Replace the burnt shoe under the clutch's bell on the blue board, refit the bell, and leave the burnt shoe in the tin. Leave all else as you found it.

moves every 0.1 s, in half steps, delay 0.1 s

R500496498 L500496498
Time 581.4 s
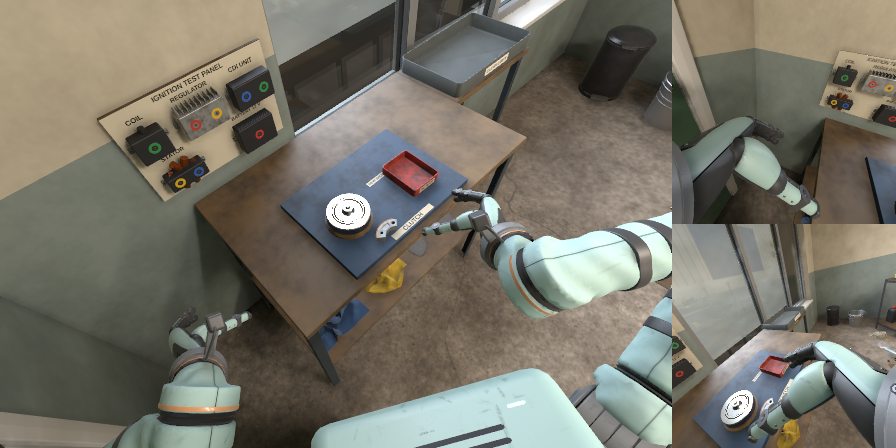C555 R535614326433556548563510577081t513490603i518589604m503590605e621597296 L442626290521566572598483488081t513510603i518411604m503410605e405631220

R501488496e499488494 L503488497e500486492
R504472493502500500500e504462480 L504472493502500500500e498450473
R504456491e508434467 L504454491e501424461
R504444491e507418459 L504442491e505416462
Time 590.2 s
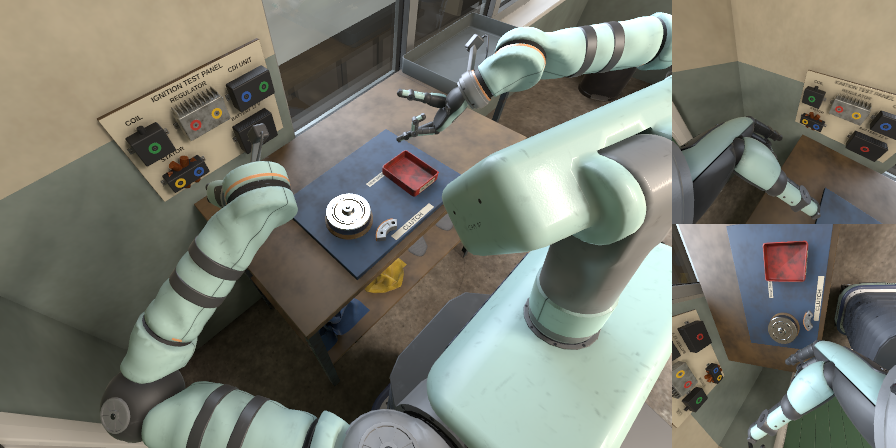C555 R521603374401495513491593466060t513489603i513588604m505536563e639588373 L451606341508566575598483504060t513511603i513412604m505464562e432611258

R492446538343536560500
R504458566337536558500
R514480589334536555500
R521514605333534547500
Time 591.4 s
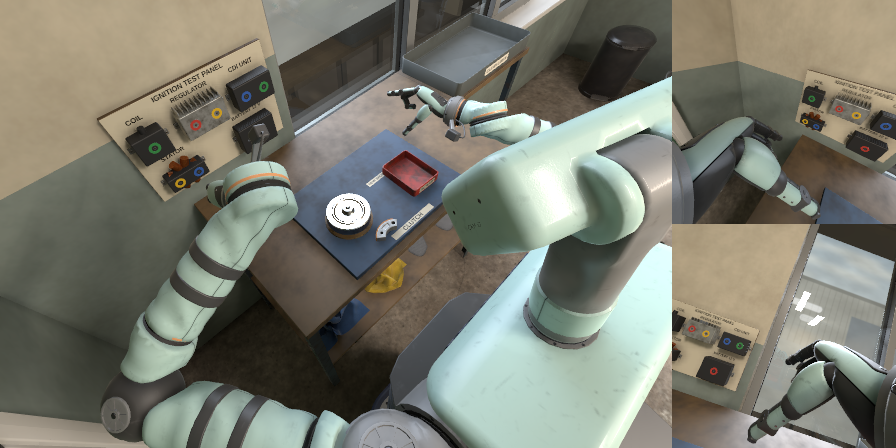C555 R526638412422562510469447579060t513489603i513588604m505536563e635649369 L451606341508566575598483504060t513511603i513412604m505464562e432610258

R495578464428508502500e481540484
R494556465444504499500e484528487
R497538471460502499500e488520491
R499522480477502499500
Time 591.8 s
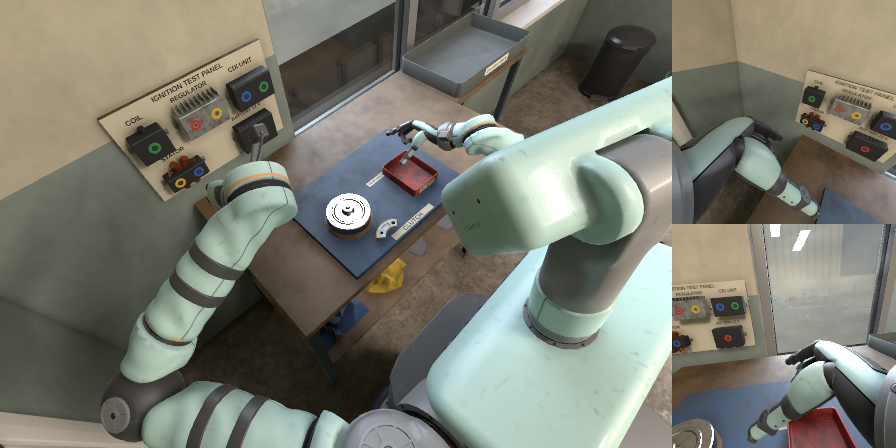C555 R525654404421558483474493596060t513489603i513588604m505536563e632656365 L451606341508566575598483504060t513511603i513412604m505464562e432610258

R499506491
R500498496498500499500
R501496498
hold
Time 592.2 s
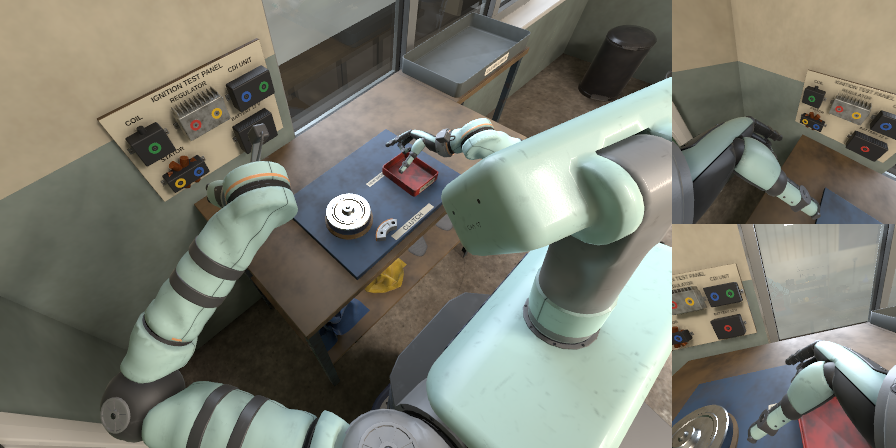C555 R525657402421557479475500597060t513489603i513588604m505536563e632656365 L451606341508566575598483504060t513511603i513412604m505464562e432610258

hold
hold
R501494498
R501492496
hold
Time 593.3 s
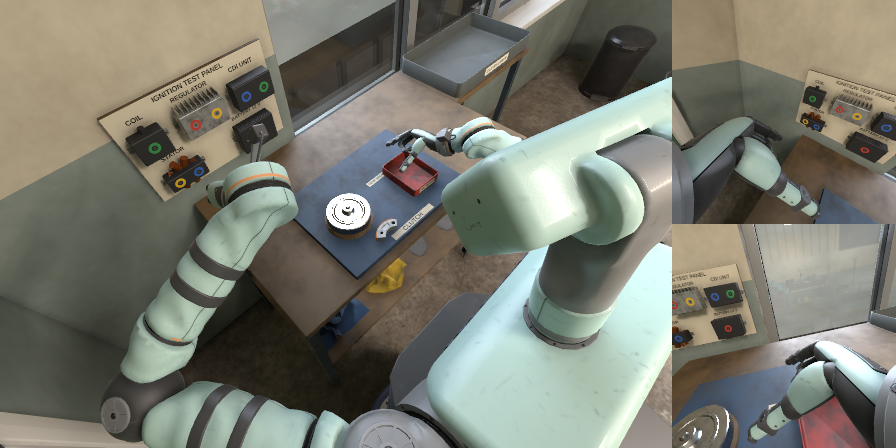C555 R525656402421557479475500597060t513489603i513588604m505536563e632656365 L451607341508564577598479507060t513511603i513412604m505464562e432611258

L500502504516482481500
L498504506521476474500
L497504507526472467500
L497506507529466464500
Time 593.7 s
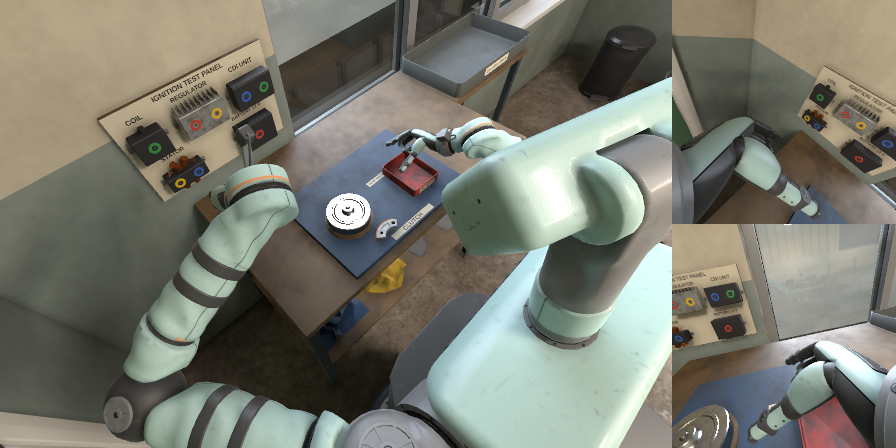C555 R525656402421557479475500597060t513489603i513588604m505536563e632656365 L450607343506552585591462517060t513511603i513412604m505464562e432612258

L495508507533462459500
L495510507537458455500
L495514507540454449500
L493518506542450443500
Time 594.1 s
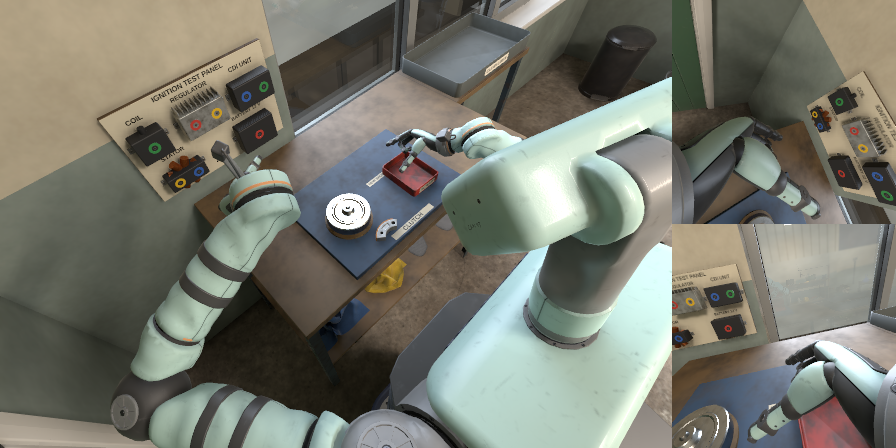C555 R525656402421557479475500597060t513489603i513588604m505536563e632656365 L448610346488525596561426527060t513511603i513412604m505464562e433615259

L494520504543448440500e502516501
L495524502545444436500e501514498
L496528500547440430500e502518501
L497534501549438427500e504520501
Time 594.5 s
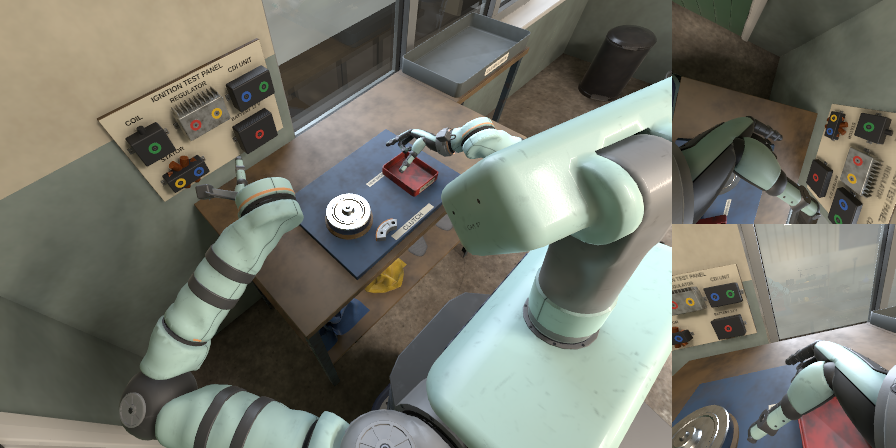C555 R525656402421557479475500597060t513489603i513588604m505536563e632656365 L446614347459507591516402515060t513511603i513412604m505464562e433618259

L502538501547438424500e504520500
L508540501547438420500e504520500
L513544501548436418500e504522500
L516546502547436415500e504524500
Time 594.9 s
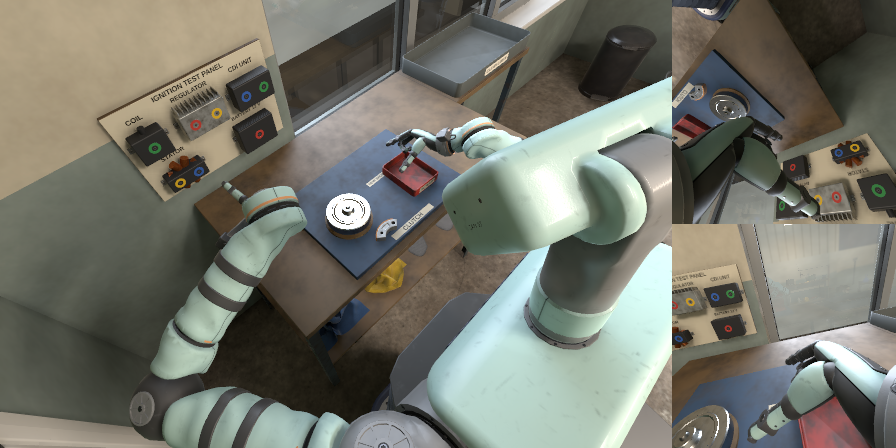C555 R525656402421557479475500597060t513489603i513588604m505536563e632656365 L446625347423516561456417466060t513511603i513412604m505464562e434623259

L522546504546436413500e504522500
L527546507544438412500e504522500
L533542509542440411500e505522498
L537538510538440410500e505522498
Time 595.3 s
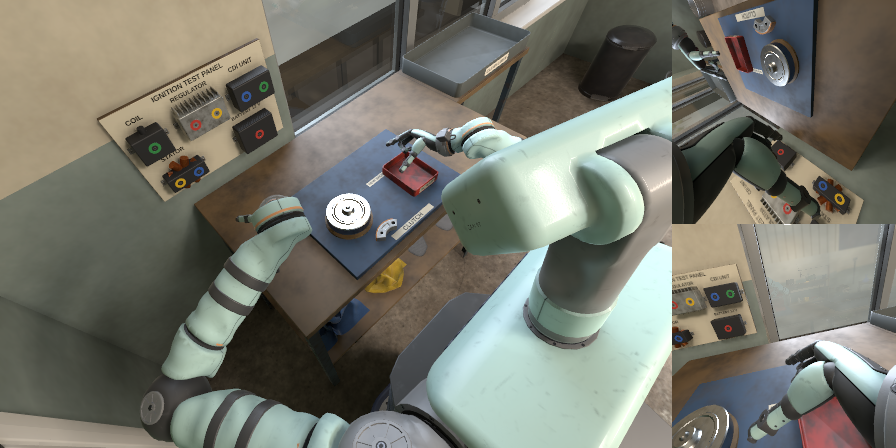C555 R525656402421557479475500597060t513489603i513588604m505536563e632656365 L452637348423555534446473421060t513511603i513412604m505464562e435628258

L540534514536442409500e505520498
L541530516535446411500e504520495
L541526516533448412500e504522495
L539518516530452413500e504520495
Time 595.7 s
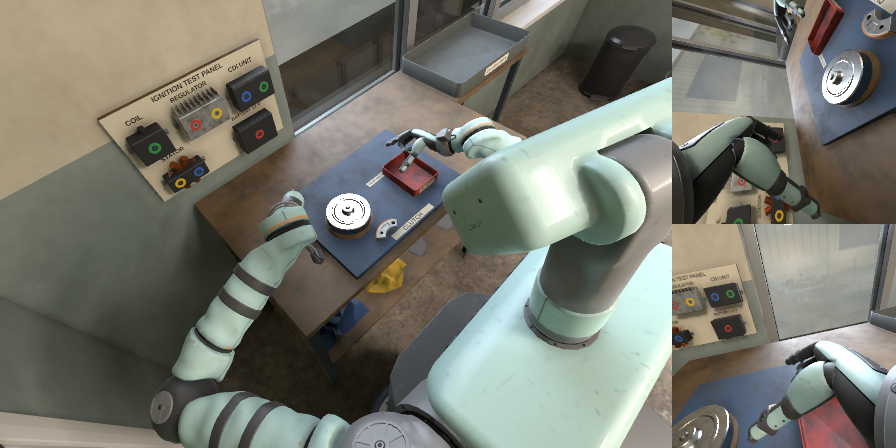C555 R525656402421557479475500597060t513489603i513588604m505536563e632656365 L461645351455585527477518404060t513511603i513412604m505464562e436631258

L536512517527454416500e506518496
L535510516525458420500e506518496
L533506513521462425500e506518496
L528504511520466428500e505516498
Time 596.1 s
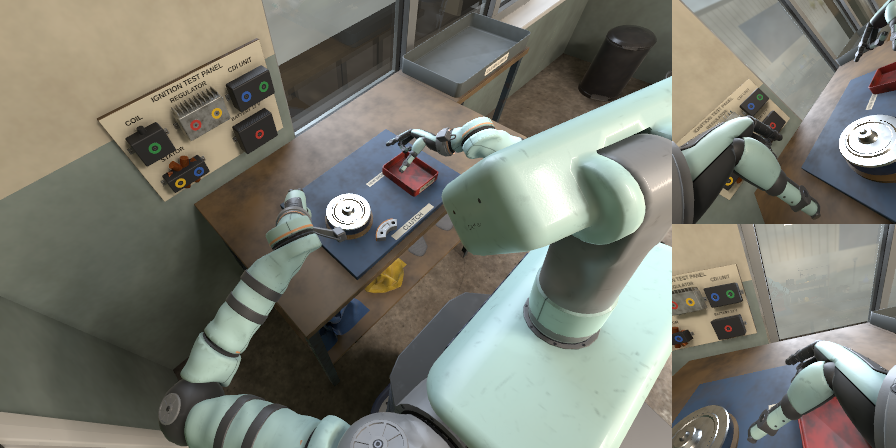C555 R525656402421557479475500597060t513489603i513588604m505536563e632656365 L471649356507592539534535413060t513511603i513412604m505464562e437636257

L523500511518468434500e505514498
L522500511514472439500e504514500
L518498509511476444500e505510498
L515496506511480451500e503510497
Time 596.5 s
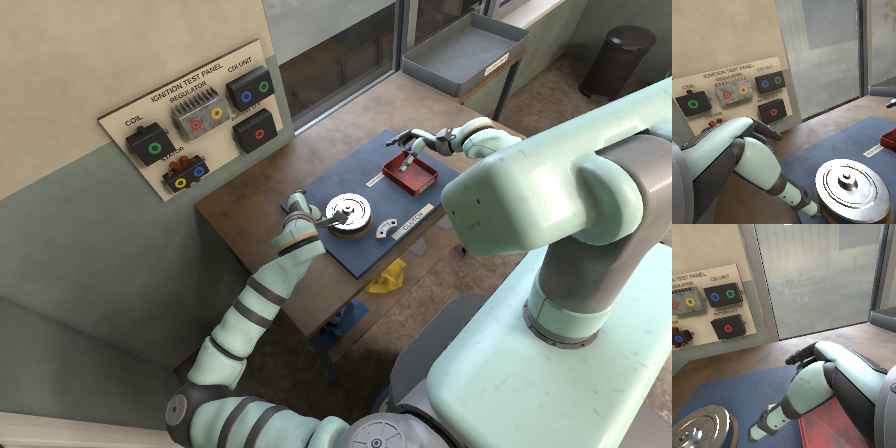C555 R525656402421557479475500597060t513489603i513588604m505536563e632656365 L476649359535578552563522425060t513511603i513412604m505464562e438638257

L512496503508482458500e503508497
L510498502507486466500e503508499
L507496503506490474500e503506499
L504498501503492482500e502504501
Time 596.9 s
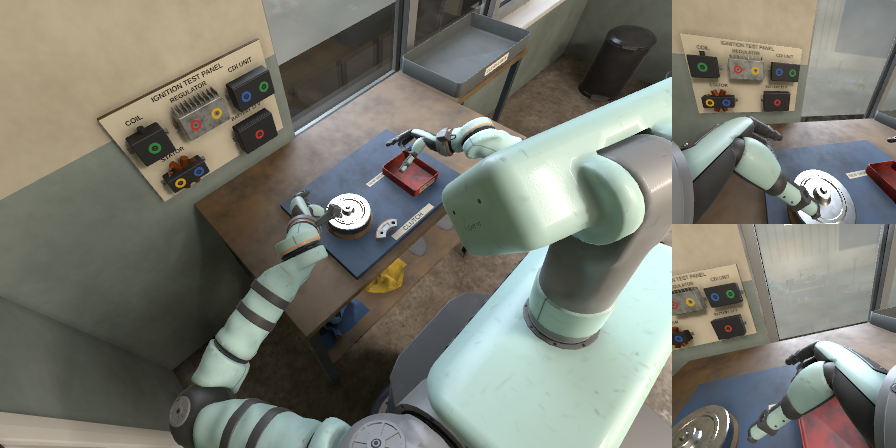C555 R525656402421557479475500597060t513489603i513588604m505536563e632656365 L479648361549562561576505435060t513511603i513412604m505464562e438640256

L503496499503494488500
hold
hold
hold
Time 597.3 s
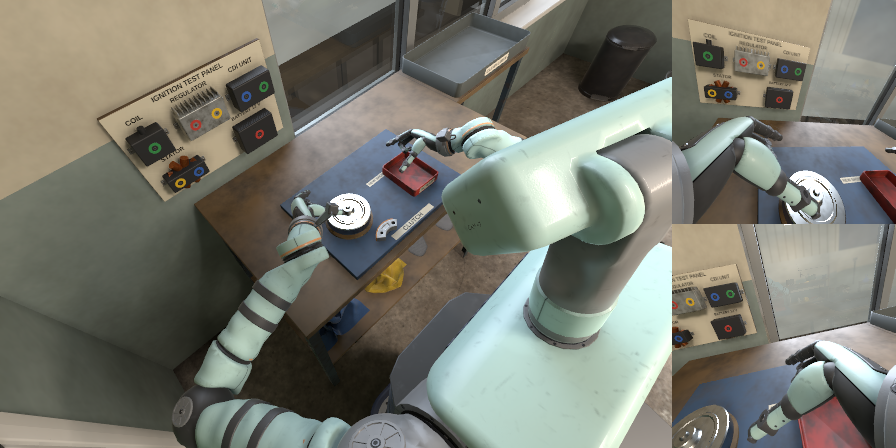C555 R525656402421557479475500597060t513489603i513588604m505536563e632656365 L480648361551557564578500437060t513511603i513412604m505464562e439641256

hold
hold
L501494496
hold
L500496496
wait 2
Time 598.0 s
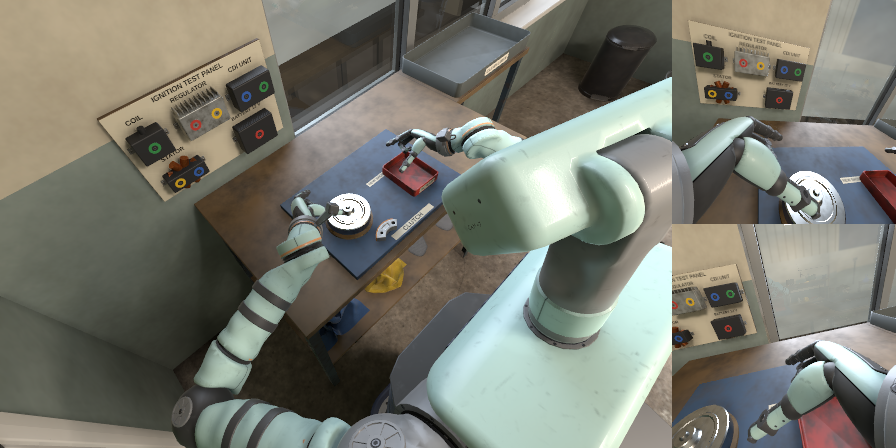C555 R525656402421557479475500597060t513489603i513588604m505536563e632656365 L480648361551557564578500437060t513511603i513412604m505464562e439641256

Rt500504501i500496501 L506510502t500496501i500504501
Rt500509501i500491501 L510522508t500491501i500510501
Rt500511501i500488501 L512532513t500489501i500512501
Rt500513500i500492499 L514540514t500487500i500509499
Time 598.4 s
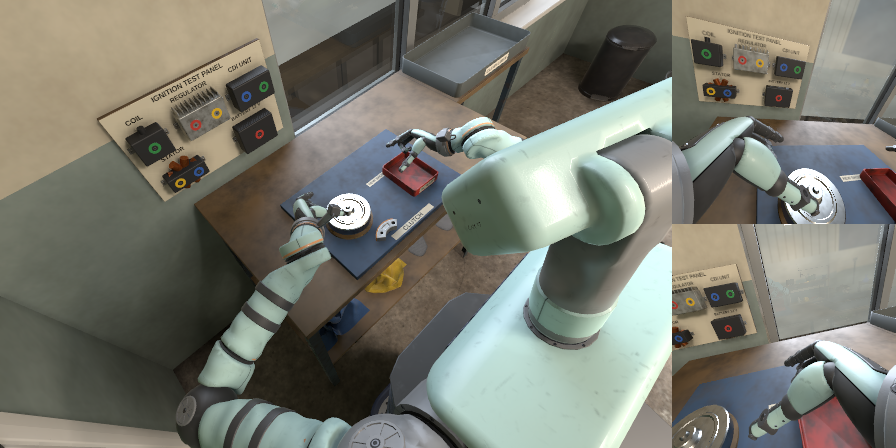C555 R525656402421557479475500597050t513495604i513579607m505536563e632656365 L481651362551557564578500437050t513505604i513420606m505464562e441644257

Rt500512500 L517546516t500488500i500508499e518526514
Rt500512500i500495499 L517546517i500504500e520524514
Rt500512500i500490500 L513540516t500491500i500509500m500500499
Rt500503500i500496500 L513534511t500499500i500502500m500499500
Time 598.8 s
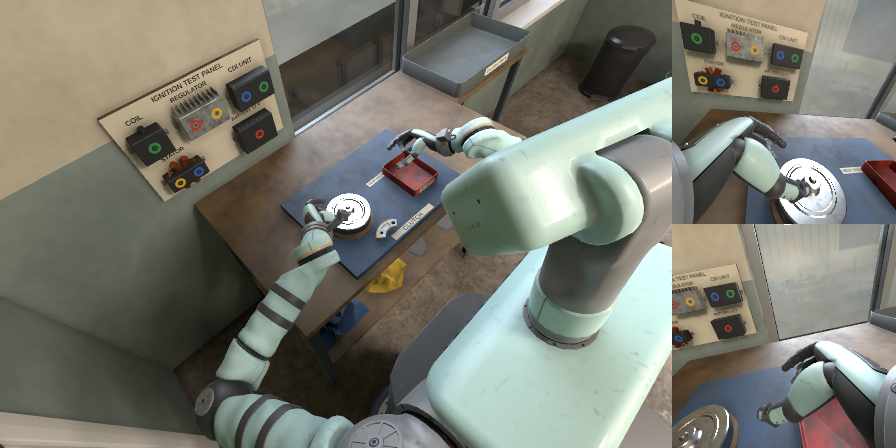C555 R525656402421557479475500597032t513510605i513571605m505536563e632656365 L485662367551557564578500437033t513492604i513429605m505464562e445650260

Rt501512498i501487498m500500498 L510526508t500498500i500503500m500499500
Rt500501500i500497500m500501500 L507516505t501486498i501514498m500500499
Rt500502500i500497500 L504508501t500499500i500501500m500501500
Rt500508499i500491499m500500499 Lt500501500
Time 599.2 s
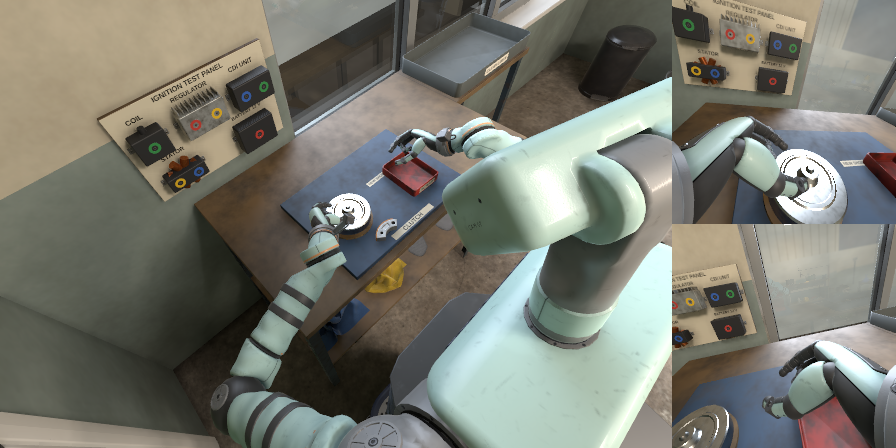C555 R525656402421557479475500597019t513517604i513562605m505537562e632656365 L487668369551557564578500437020t513484604i514439605m505463562e448653261

Rt499500500i499500500m500499500 Lm500500501
hold
Rm500500501
Ri500502500
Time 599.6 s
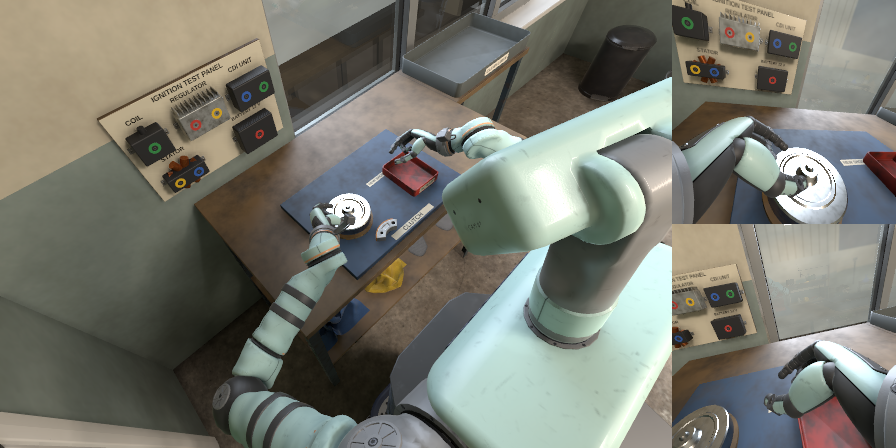C555 R525656402421557479475500597018t513518604i513561605m505536562e632656365 L487668369551557564578500437027t513488604i513434605m505463562e448653261

Rt500499500
hold
L503498499
L510508508
L516520519
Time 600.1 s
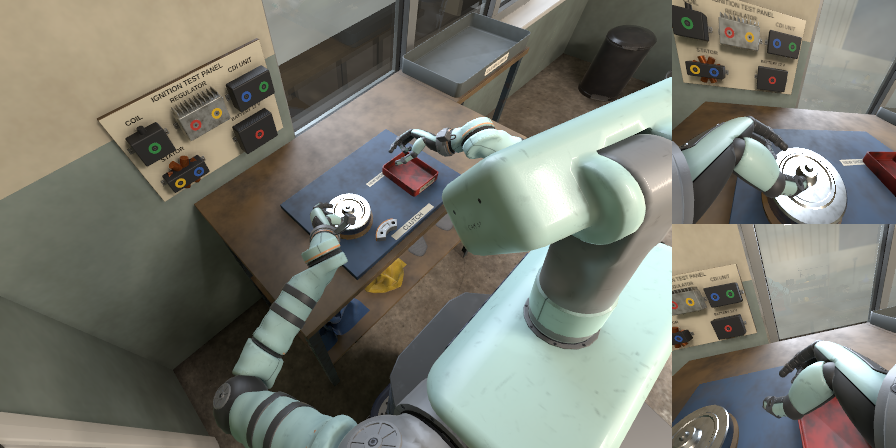C555 R525656402421557479475500597020t512517604i513562605m505537562e632656365 L487668369551557564578501437027t513488604i513434605m505463563e448654261

L517522522499500497500
L517520517
L516516515
L513512511
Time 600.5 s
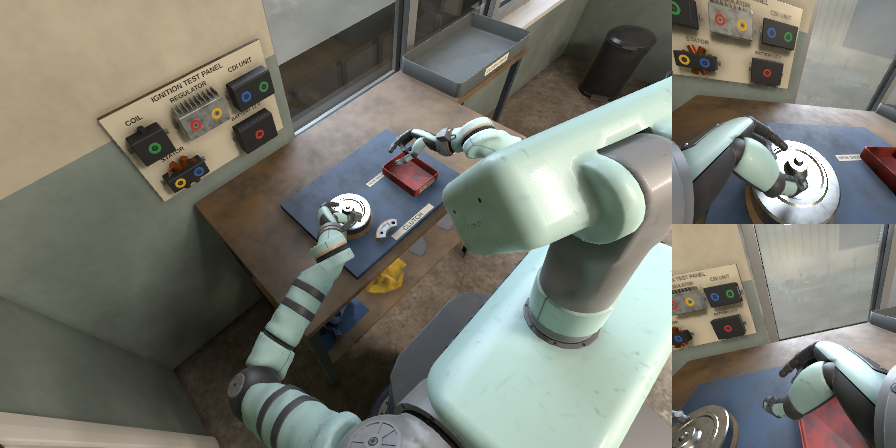C555 R525656402421557479475500597020t512517604i513562605m505537562e632656365 L491673374552557564578499437027t513488604i513434605m505463563e452656265

L507506505
hold
hold
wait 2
Lt500496500i500503500
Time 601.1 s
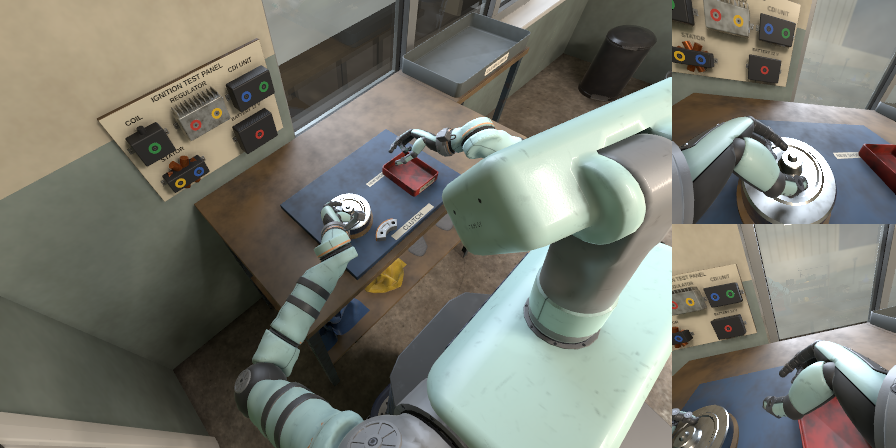C555 R525656402421557479475500597020t512517604i513562605m505537562e632656365 L492675376552557564578499437027t513488604i513434605m505463563e455658267

Lt500494500i500505500
hold
Lt500495500i500505500
Lt500496500i500505500
Lt500496500i500505500
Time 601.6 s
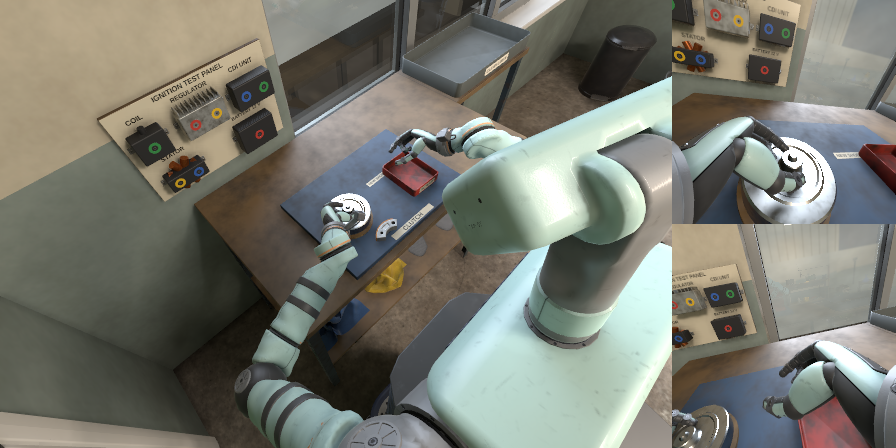C555 R525656402421557479475500597020t512517604i513562605m505537562e632656365 L492675376552557564578499437018t513482604i513439605m505463563e455658267

Lt500496500i500505500
Lt500496500i499500500
Lt500499500i500502500
Lt501489497i502513496m500500498
Lt502478492i504524491m500500497
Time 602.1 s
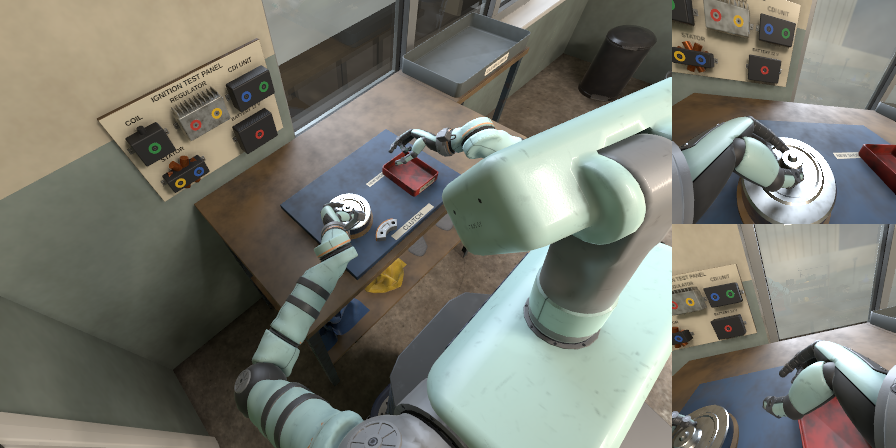C555 R525656402421557479475500597020t512517604i513562605m505537562e632656365 L492675376552557564578499437013t513478605i513442606m505463562e455658267

Lt503471488i505530486
L501494498i504529487m500500497
L501480498m500500497e493488508
L499466497e488482508
L499456497t504472488m500500497e488480508
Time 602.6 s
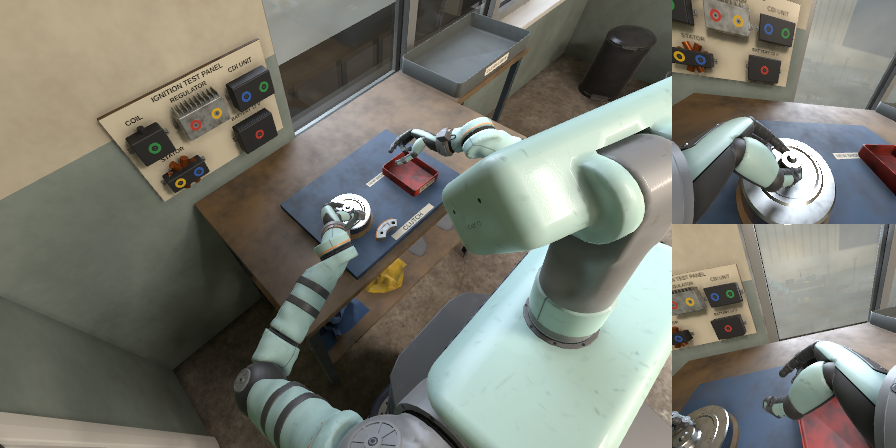C555 R525656402421557479475500597020t512517604i513562605m505537562e632656365 L492674376552557564578499437011t512477604i512444605m505463558e454657267

L500450496e488478508
L494438489e481472505
L482428476m500500498e472468495
L459448451e460472460
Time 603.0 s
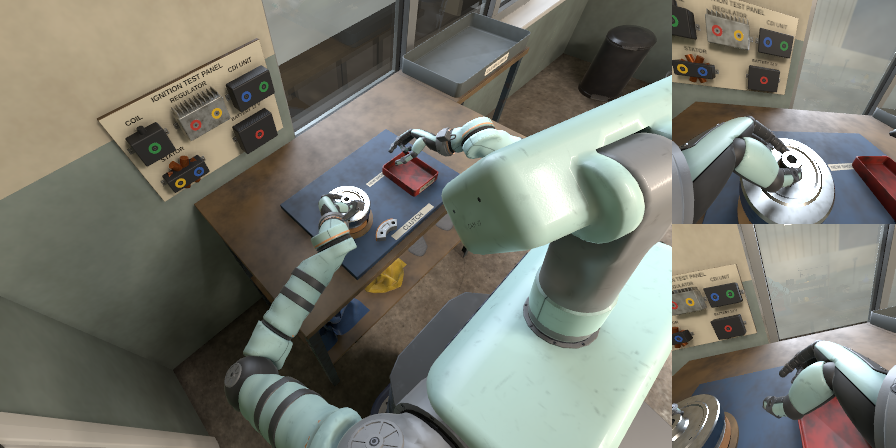C555 R525656402421557479475500597020t512517604i513562605m505537562e632656365 L491664375552557564578499437011t512477604i512444605m506463556e451652269

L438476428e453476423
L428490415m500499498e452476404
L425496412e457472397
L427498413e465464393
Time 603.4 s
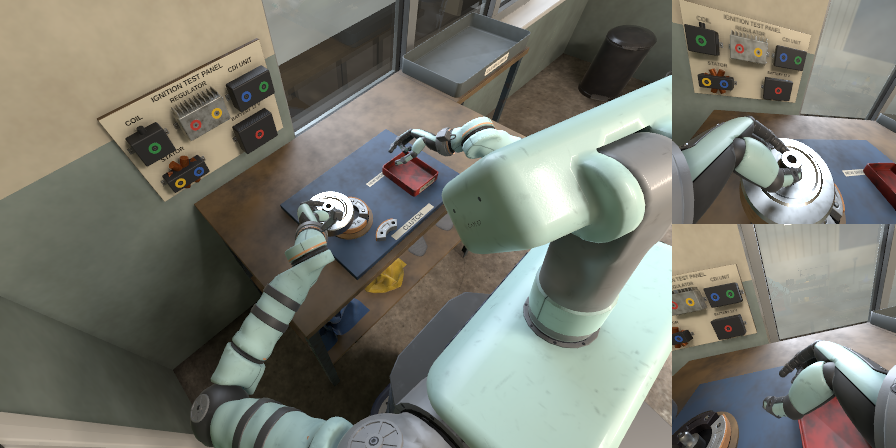C555 R525656402421557479475500597020t512517604i513562605m505537562e632656365 L477657359552557564578499437011t512477604i512444605m506463553e439645248

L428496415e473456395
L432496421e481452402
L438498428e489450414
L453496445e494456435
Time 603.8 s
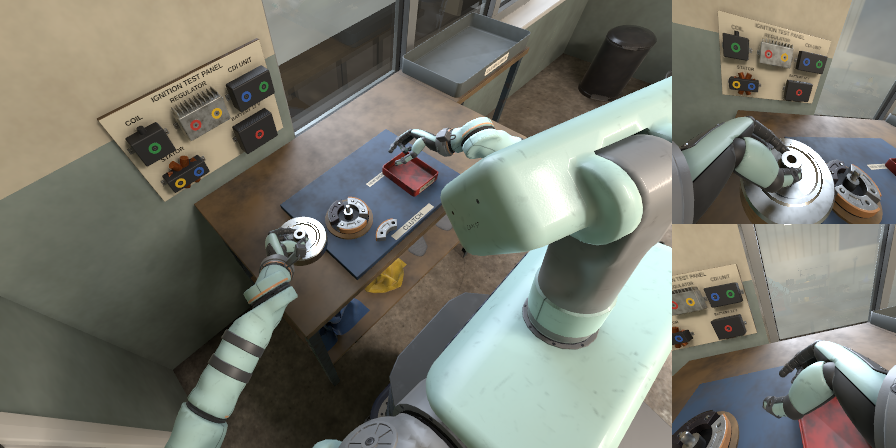C555 R525656402421557479475500597020t512517604i513562605m505537562e632656365 L464657344552557564578499437011t512477604i512444605m506462553e435638231

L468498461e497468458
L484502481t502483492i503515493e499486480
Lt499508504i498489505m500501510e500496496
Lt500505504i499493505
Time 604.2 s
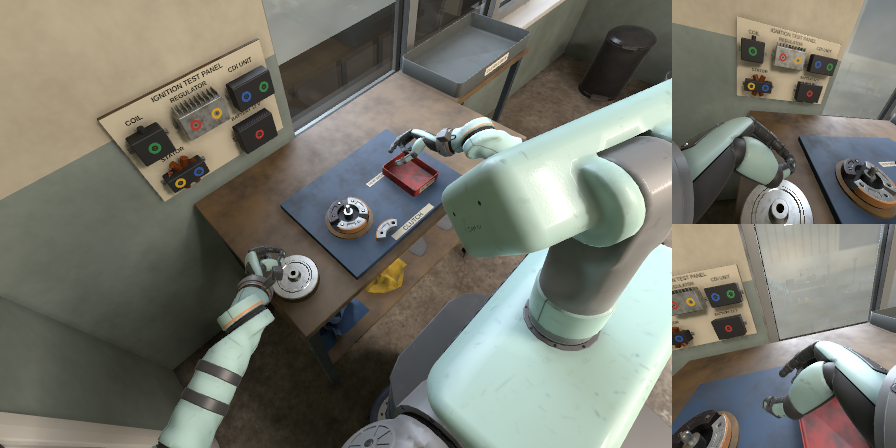C555 R525656402421557479475500597020t512517604i513562605m505537562e632656365 L456657335552557564578499437000t513464600i515458601m506462552e435631221

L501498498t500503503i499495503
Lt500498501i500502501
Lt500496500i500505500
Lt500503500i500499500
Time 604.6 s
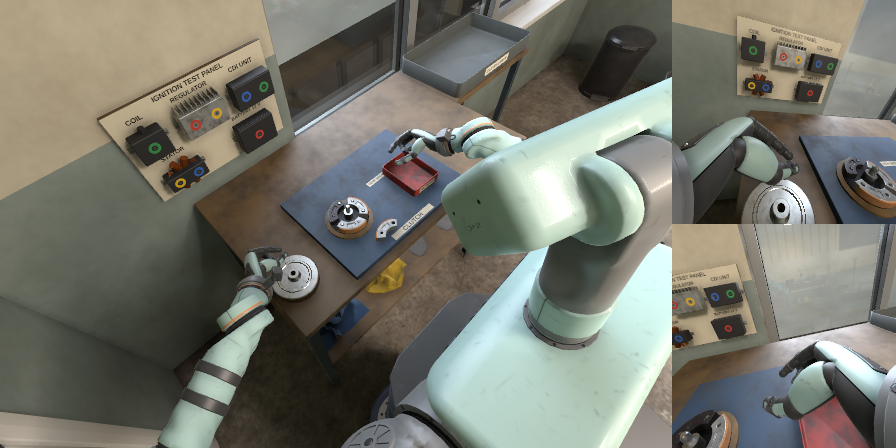C555 R525656402421557479475500597020t512517604i513562605m505537562e632656365 L456658335552557564578499437000t513468604i513452606m506463562e435631220

L500506494t500511501i499491500
L496518488t500517501i499484500
L494530483t500518500i499482500
L493536480
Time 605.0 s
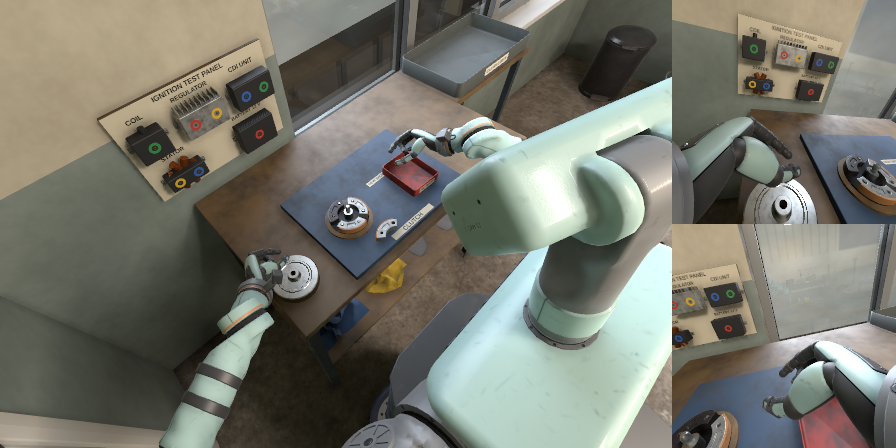C555 R525656402421557479475500597020t512517604i513562605m505537562e632656365 L455661334552557564578499437013t513478605i513443606m506463562e436633218

L491540479
L489542478
L491540479
L494534483501500503500
